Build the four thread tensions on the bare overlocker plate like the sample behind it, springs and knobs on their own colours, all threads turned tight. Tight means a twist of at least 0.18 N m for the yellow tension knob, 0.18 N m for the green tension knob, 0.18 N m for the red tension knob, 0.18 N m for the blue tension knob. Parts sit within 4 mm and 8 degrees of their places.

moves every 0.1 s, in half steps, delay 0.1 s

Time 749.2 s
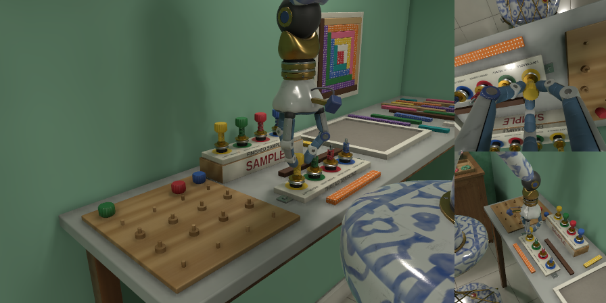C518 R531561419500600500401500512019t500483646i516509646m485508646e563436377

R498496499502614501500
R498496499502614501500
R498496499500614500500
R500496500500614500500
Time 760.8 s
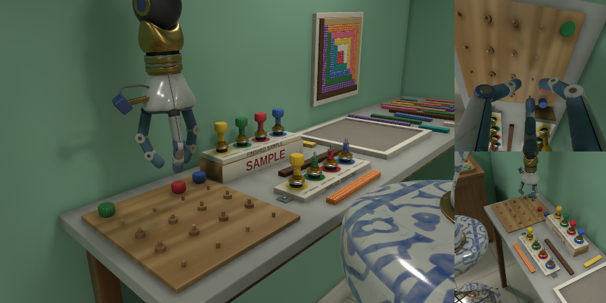C518 R469555402501600500453501588035t500474647i522512647m478513647e528451370

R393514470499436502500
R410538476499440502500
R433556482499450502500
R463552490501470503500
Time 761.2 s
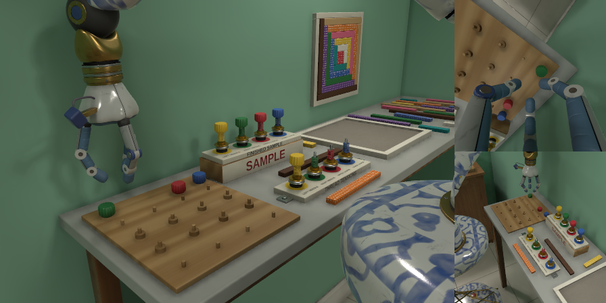C518 R450558397501600500422501563035t500474647i522512647m478513647e519461372

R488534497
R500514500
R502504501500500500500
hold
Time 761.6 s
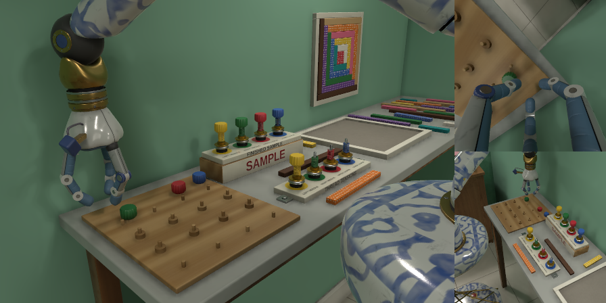C518 R446566395500600500415500552035t500474647i522512647m478513647e515467373

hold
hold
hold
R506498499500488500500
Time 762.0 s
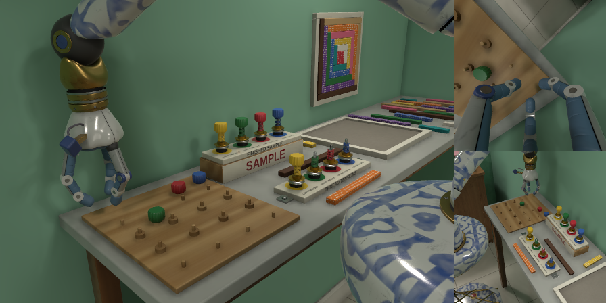C518 R446566395500600500414500552035t500474647i522512647m478513647e515467373

R515498496500472500500
R534500492500450500500
R549500487500434500500
R558498485498424499500
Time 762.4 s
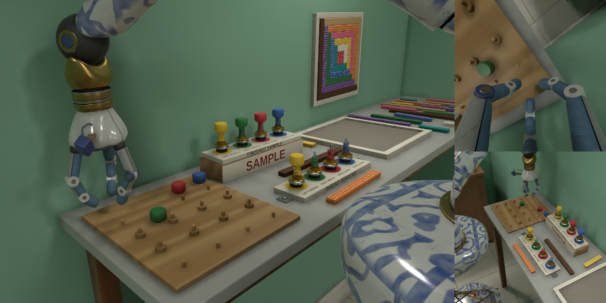C518 R449566394500600500406500534035t500474647i522512647m478513647e517464373

R555498486498424499500
R541500489498440499500
R523500494498460499500
R511500498
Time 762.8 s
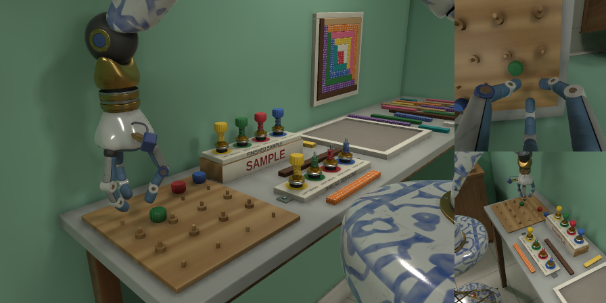C518 R459566391499600500401499485035t500474647i522512647m478513647e525457376

R503500499500494500500
hold
R500500500
R503500499
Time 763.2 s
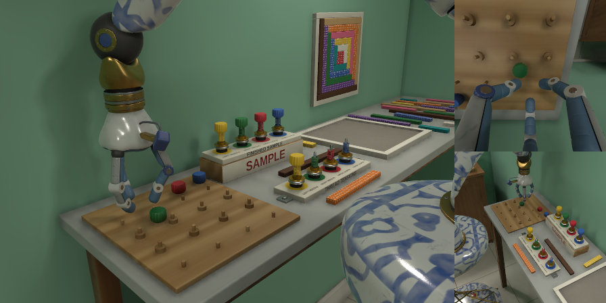C518 R461566391499600500403499476035t500474647i522512647m478513647e526456377

R508500498501492498500
R514498497501482498500
R528498494500466500500
R539500492498456499500
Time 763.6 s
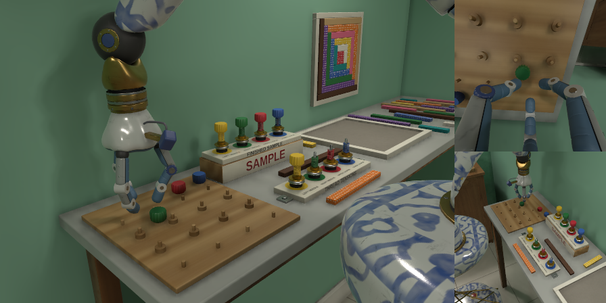C518 R463566391500600501405500467035t500474647i522512647m478513647e527456377

R536500493498460499500
R522498496500472500500
R511500498500486500500
hold
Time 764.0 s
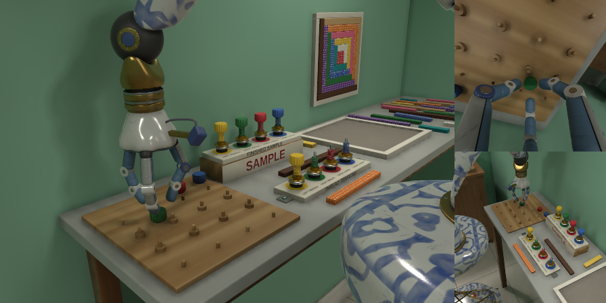C518 R469566389499600500416500445035t500474647i522512647m478513647e531452378

R500500500
hold
R500500500
R500506500
R498514499
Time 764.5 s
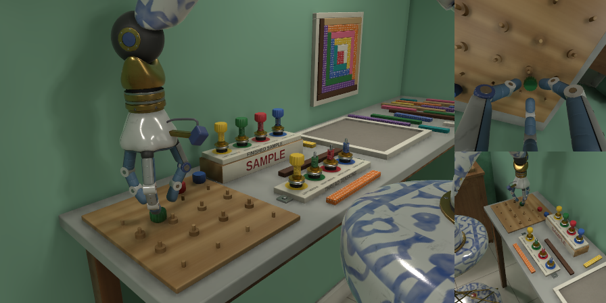C518 R469566389500600500417500444035t500474647i522512647m478513647e532452378

R498518499
R500520500
R502516501
R500512500t500504500i497499500m502499500
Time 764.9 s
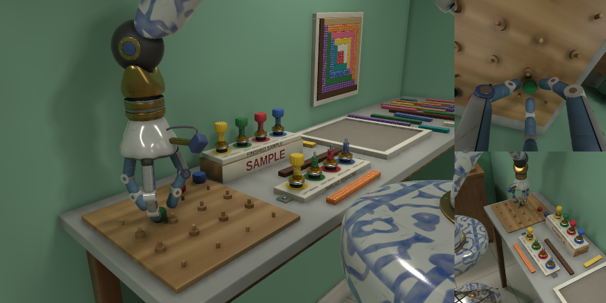C518 R469570389500600500417500444035t500474647i522512647m478513647e530454379

R500506500t500509500i492496500m507496500
Rt500505500i497498500m503498500
Rt500505498i494496498m506496498
Rt500508496i489494495m511494495
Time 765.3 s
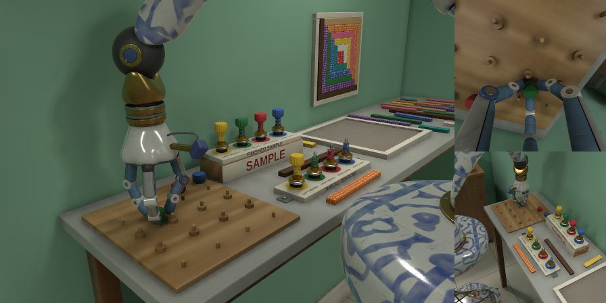C518 R469571389500600500417500444025t500481647i518510647m482511647e529455379

R500500500t500511495i485492493m514492493
hold
Ri487492493
R500490500
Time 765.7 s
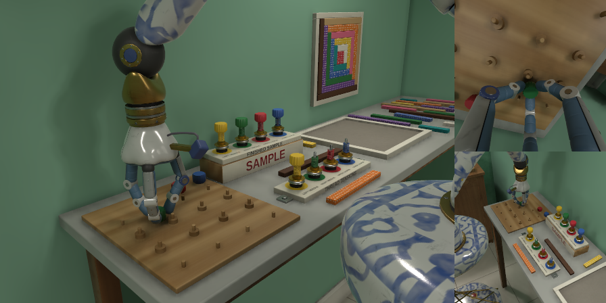C518 R469571389500600500417500445021t500482646i516510646m483509646e529455379

R503474502
R516444508500502500500
R534424518500506500500
R558426532500510500500
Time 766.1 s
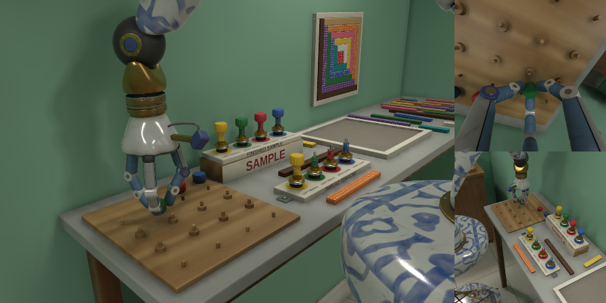C518 R470566390500600500416500445021t500482646i516509646m483509646e532452378

R578444542498512499500
R589468550498512499500
R594488553498512499500
R594498553498512499500
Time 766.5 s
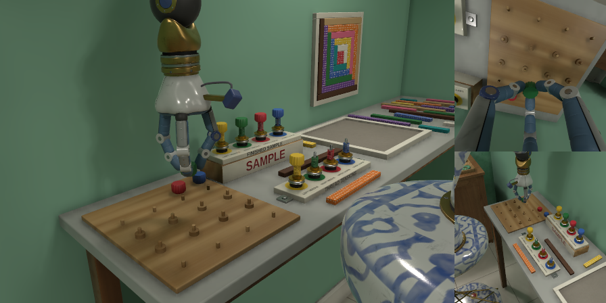C518 R485554398499600500412499452021t500482646i516509646m483509646e546442377

R593500552501512498500
R594500550501512498500
R593500552501512498500
R593500552498512499500
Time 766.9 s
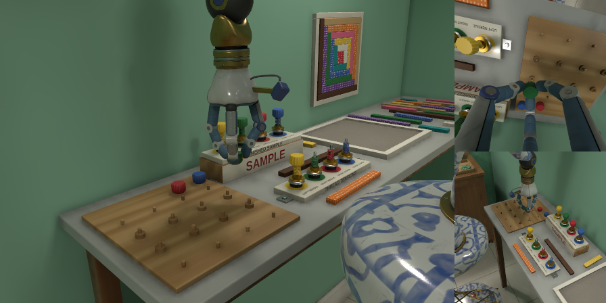C518 R504554408499600500409500459021t500482646i516509646m483509646e557438376

R593500552498512499500
R594500550501512498500
R592500549501512498500
R588500549500512500500
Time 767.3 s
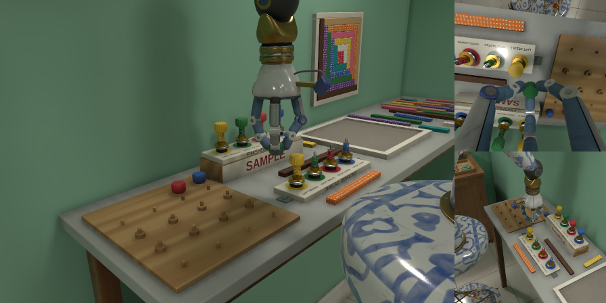C518 R524554419499600500405499467021t500482646i516509646m483509646e565436377

R580502546500512500500
R557508533501508498500
R536512519501506498500
R514508507
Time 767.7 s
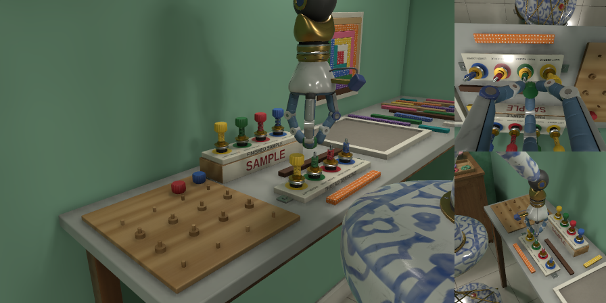C518 R540555428499600500403499475021t500482646i516509646m483509646e571435378

Ri488491493
hold
hold
R500500500
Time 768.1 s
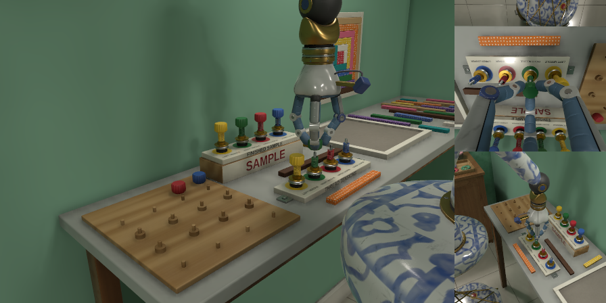C518 R542556429500600500403500476021t500482646i516509646m484509646e572436379

R502504501
R502508501
R500508500
R500506500
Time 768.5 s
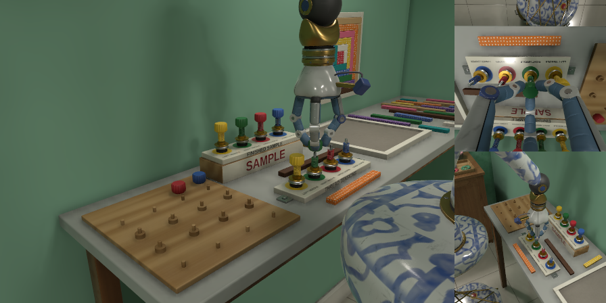C518 R542557429500600500403500476021t500482646i516509646m484509646e571436380

R500504500
R500504500
R500504500
R500504500
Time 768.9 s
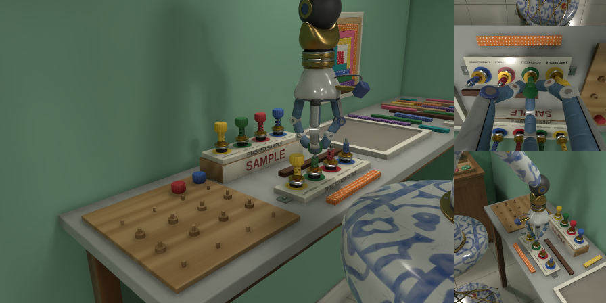C518 R542558429500600500403500476021t500482646i516509646m484509646e571437381

R501504498
R500504500
R500504500
R500498500
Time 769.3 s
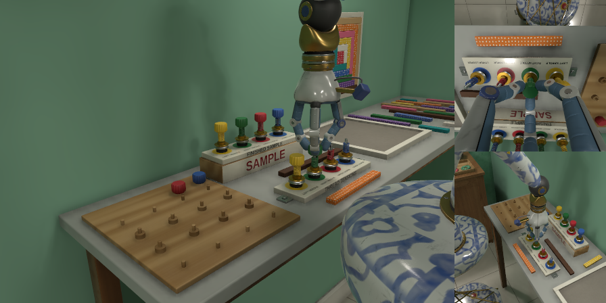C518 R542559429500600500403500476021t500482646i516509646m484509646e571437381

hold
hold
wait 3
R500500500500532500500
R500500500500566500500t500516492i481489488m519489489
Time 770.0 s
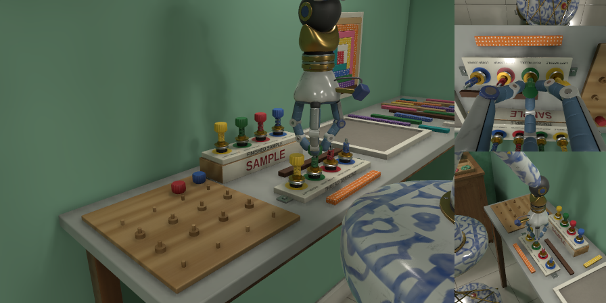C518 R542559429500600500403500476021t500482646i516509646m484509646e571437381

R500500500500594500500t500520490i476486484m524486485
R500500500500606500500t500520489i475486484m524485484
R500498500501614498500
R500498500501616498500
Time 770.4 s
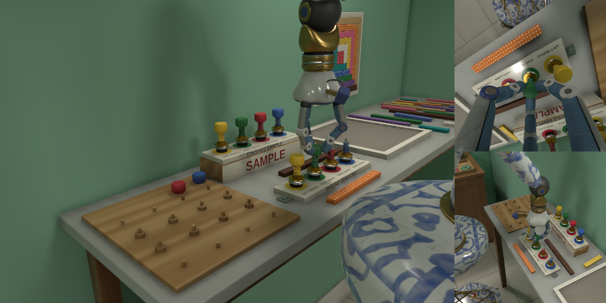C518 R542559429500600500406500535020t500482646i516508646m484509646e568437380

R500498500503616499500
R500498500502614501500
R500498500502614501500
R500498500500616500500
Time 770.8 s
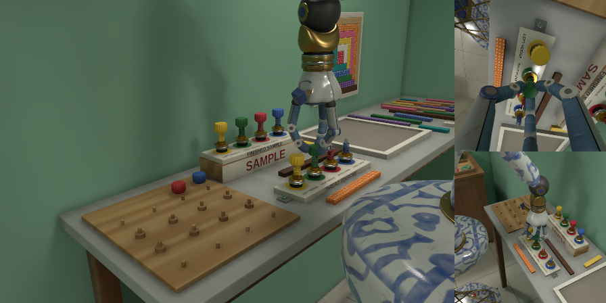C518 R542559429500600500462500593020t500482646i516508646m484509646e563437378

R500498500501616498500
R500498500501614498500
R500498500500614500500
R500498500500616500500
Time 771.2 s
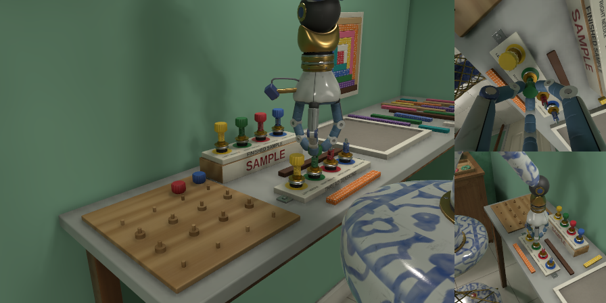C518 R542559429500600500542500591020t500482646i516508646m484509646e559437376

R500498500501616498500
R500498500501614498500
R500498500502614501500
R500498500502616501500
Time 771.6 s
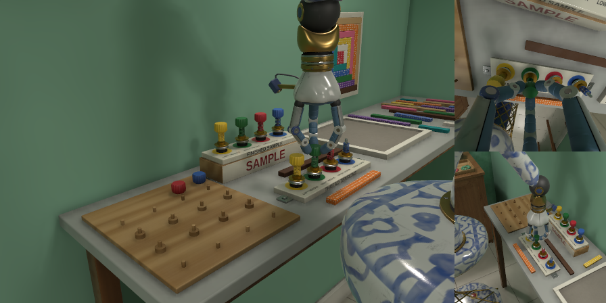C518 R542559429500600500595500530020t500482646i516508646m484509646e554438374

R500498500500616500500
R500498500500614500500
R500498500501614498500
R500498500500614500500t500515493i481489489m518488489
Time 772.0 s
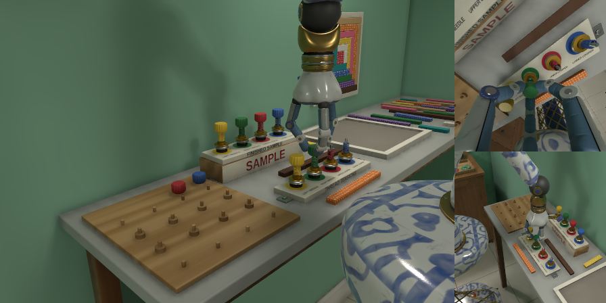C518 R542559429500600500587500450020t500482646i516509646m484509646e549439372

R500498500500602500500t500505498i493496497m507496497
R500498500500584500500t500499500i500501500m499500500
R500498500500550500500t500499500i501501500m499500500
Rt500499500i501501500m499501500
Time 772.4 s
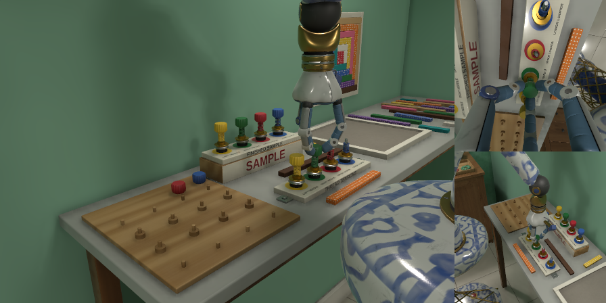C518 R542559429500600500532500405022t500481646i517509646m483510646e543441370

Rt500498499i501501499m498501499
Rt500494499i504503499m495502499
Rt500494500i505503500m495503500
R501500498500494500500i504503501m496502501
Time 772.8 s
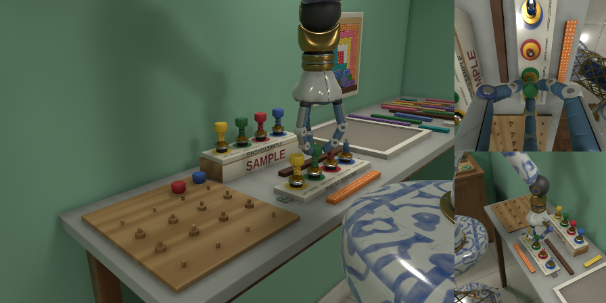C518 R542559429500600500524500403028t500478646i519510646m481511646e542441369

R501500498500466500500
R500498500500434500500
R500498500498408499500
R500498500498394499500
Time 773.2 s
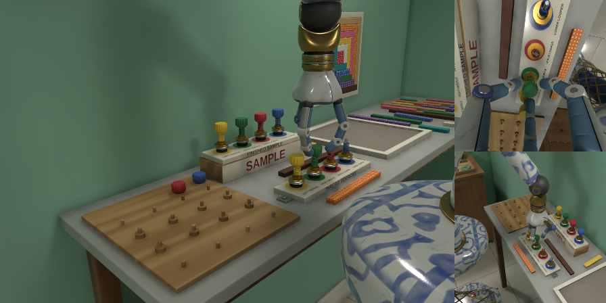C518 R542559429500600500546500411037t500474646i523513647m477513647e544440370

R500498500500390500500
R500498500500388500500
R501500498500388500500
R500500500499388502500
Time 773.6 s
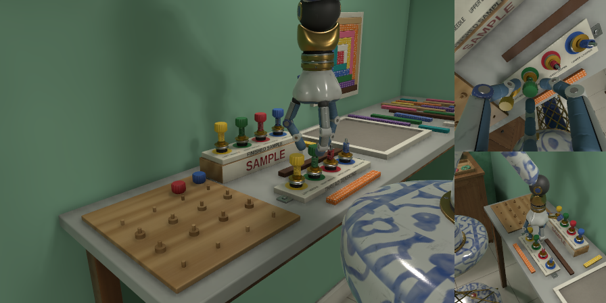C518 R542559429501600500595499469037t500474646i523513647m477513647e550438372

R502500501499388502500
R502500501500388500500
R500500500498388499500
R500500500498386499500
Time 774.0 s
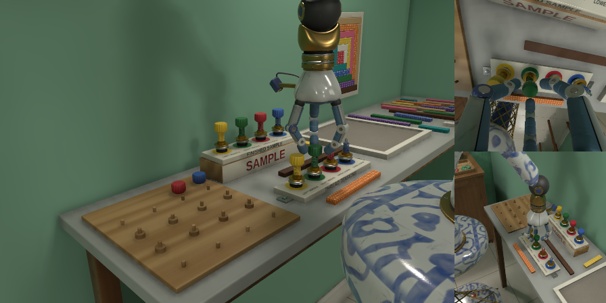C518 R542559429500600501588500547037t500474646i523513647m477513647e555437374

R500500500497386501500
R501500498499388502500
R500500500499388502500
R500500500500388500500
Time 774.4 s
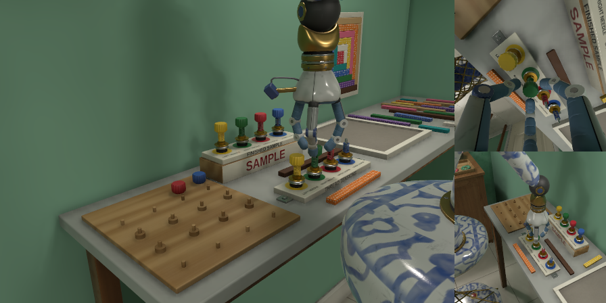C518 R542559429500600500527500596037t500474646i523513647m477513647e560437376

R500498500500388500500
R500498500500388500500
R500500500498388499500
R500502500498388499500
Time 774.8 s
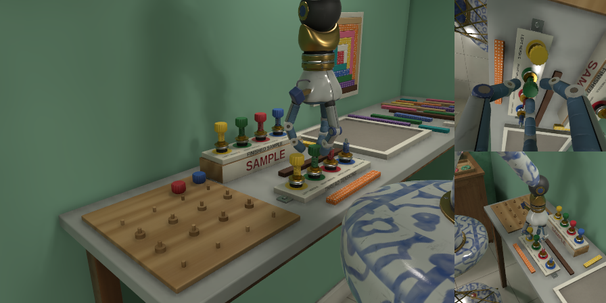C518 R542559429500600501449499586037t500474646i523513647m477513647e564436378

R500500500497388501500
R502500501499388502500
R502500501500386500500
R500500500500386500500
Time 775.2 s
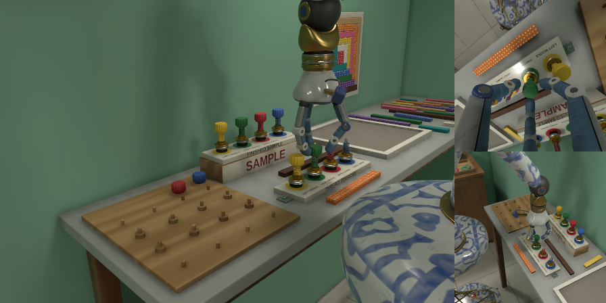C518 R542559429500600500403500523037t500474646i523513647m477513647e568437380

R500498500500388500500
R500500500500388500500
R500500500498388499500
R500500500498388499500
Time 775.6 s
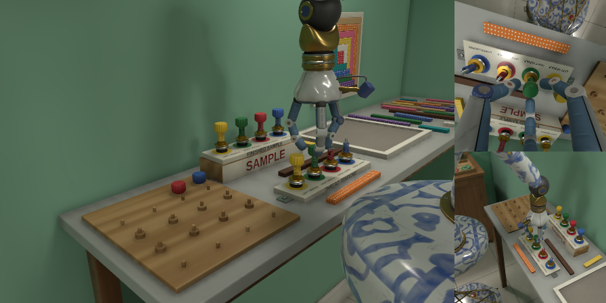C518 R542559429500600500417500445037t500474646i523513647m477513647e573437382

R500500500497388501500
R501500498499388502500
R500502500500388500500
R500504500500390500500t500503500i497498500m503498500
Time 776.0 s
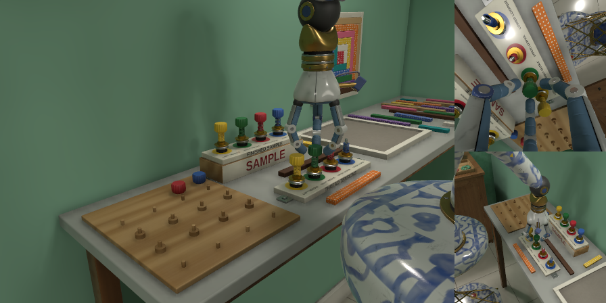C518 R542559429500600500482500402037t500474646i523513647m477513647e578438384

R500504500500402500500t500508500i492496500m508496500
R500504500499422502500t500511500i489494500m510494500e528510516
R500502500500454500500t500503499i496498498m504498498
R502500501500484500500t500509495i488493493m512493493
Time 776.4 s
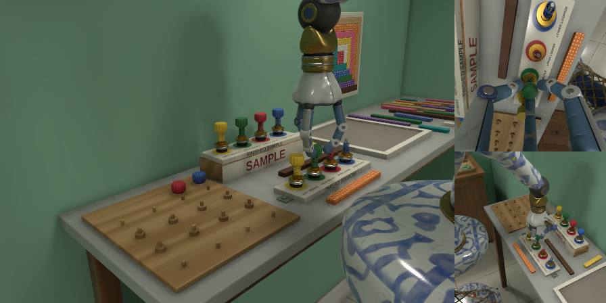C518 R542560429500600500550500413024t500480647i517510647m483510647e583440387

Rt500516491i480487486m522488486
Rt500514494i484490491m519490490
Rt500513494m518491490
hold
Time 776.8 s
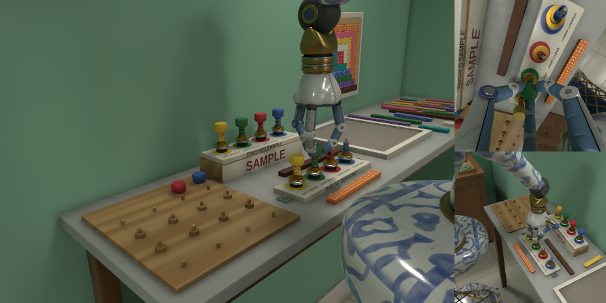C518 R542560429500600500556500417020t500482645i515509645m483509646e583440388

R500496500
R501494498
hold
Rt500514493i483490490m519490489
Rt500516492i481489488m522489487
Rt500519490i478487485m525487484
R500496500500520500500
R500496500500550500500
R500494500500580500500
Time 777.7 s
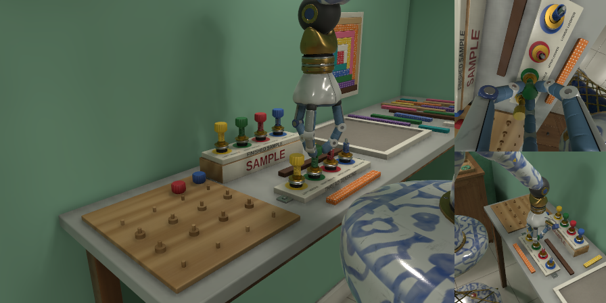C518 R542560429500600500552500414020t500482645i516508645m484509646e583440388

R501494498500598500500
R501494498502608501500
R501496498501612498500i476489485m523485484
R500494500501614498500
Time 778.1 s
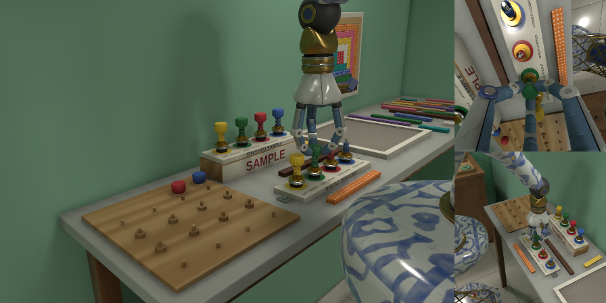C518 R542560429500600500489500401020t500482645i516508645m485510646e579439385

R500494500500614500500
R501494498502612501500
R500494500500612500500
R500494500500612500500
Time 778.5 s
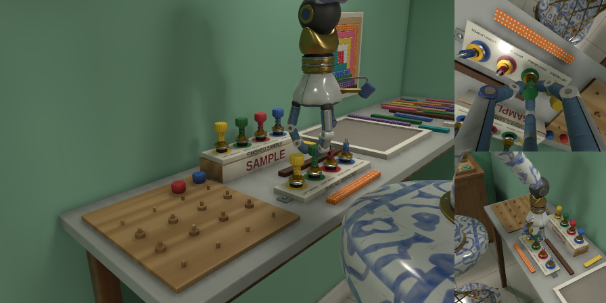C518 R542560429500600500420500440020t500482645i516508645m484509646e573438383

R502494501500614500500
R501494498503614499500
R501494498501612498500
R501494498500612500500
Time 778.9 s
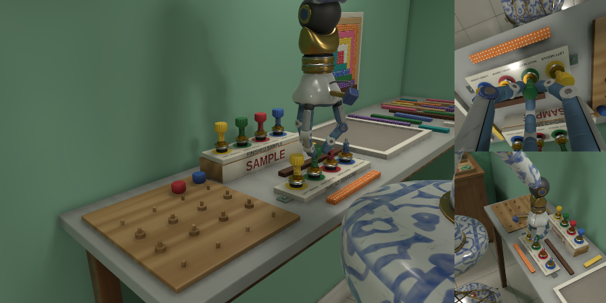C518 R542560429500600500401500517020t500482645i516508645m484509646e569437381

R501496498500612500500
R501494498503612499500
R503494499501614498500
R501494498500614500500
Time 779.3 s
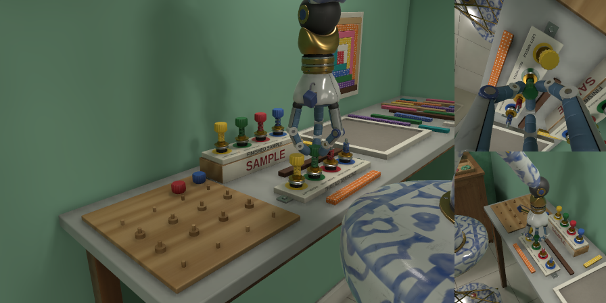C518 R542560429500600500443500582020t500482645i516508645m484509646e564437379

R501494498500612500500
R501494498503612499500i476489485
R501494498503612499500
R501494498500612500500
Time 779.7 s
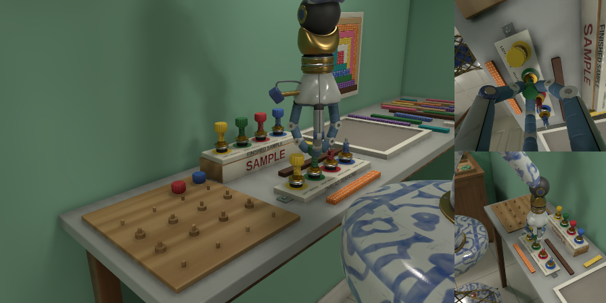C518 R542560429500600500521500598020t500482645i516508645m484509646e560437377

R501496498500614500500
R501494498500614500500
R501494498501612498500
R501494498501612498500i475490485m523484483
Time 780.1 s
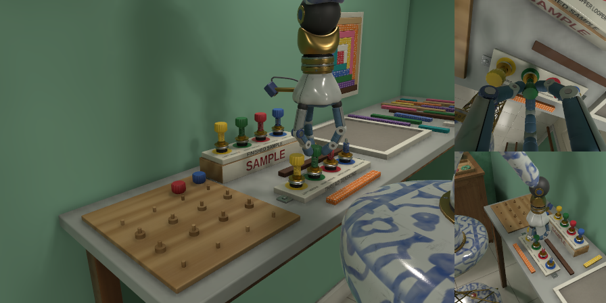C518 R542560429500600500585500552020t500482645i516508645m484509646e555438375

R501494498500612500500
R501494498502612501500
R501494498500612500500
R501494498501614498500
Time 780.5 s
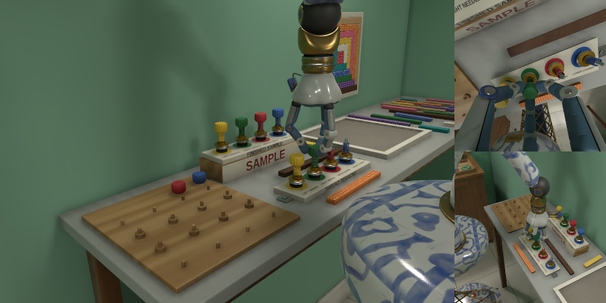C518 R542560429500600500597500475020t500482645i516509645m484509646e550439373

R499494497501614498500t500518491i477490487m523485485
R499494497500604500500t500509496i488495495m512493494
R501494498500590500500t500499500i500499500m501500500
R500496500500562500500i500501500m499500500
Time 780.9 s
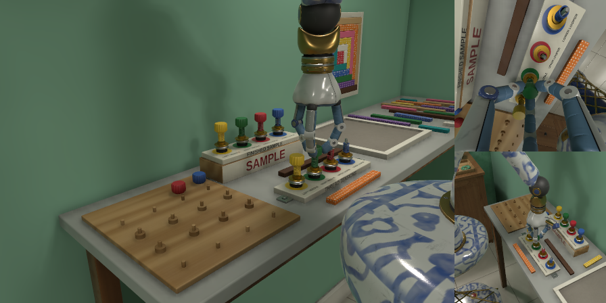C518 R542560429500600500550500413021t500481646i516509646m484509646e544440371

R498496499500530500500t500499499i501501499m499500499
Rt500499499i501502499m498500499
Rt500497499i502502499m497501499
Rt500494500i504504500m495503500
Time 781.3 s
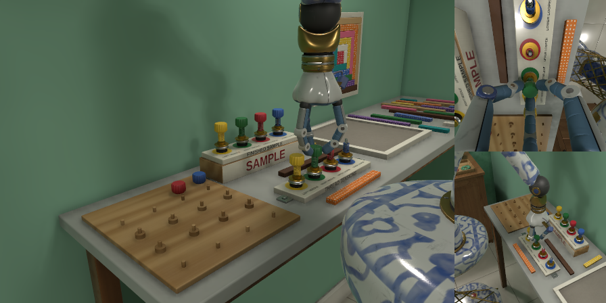C518 R542560429500600500523500403025t500479645i518510646m482510646e542441370

Rt500495501i504503501m496503501
hold
R502502501t500499501m498501501
Rm499501500
